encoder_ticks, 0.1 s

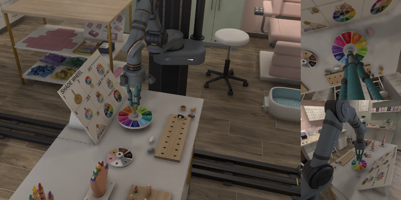R joints 35 -19 29 101 -16 59 44, 544 -196 116, 0 0 -100, -97 -25 0, 23. Torso joints 703. Base. Camera 1769 -139 985, -82 1 -57, 1 100 1
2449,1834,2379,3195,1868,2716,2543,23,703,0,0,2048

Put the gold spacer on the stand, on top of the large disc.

2450,1833,2398,3213,1882,2671,2556,0,703,0,0,2048
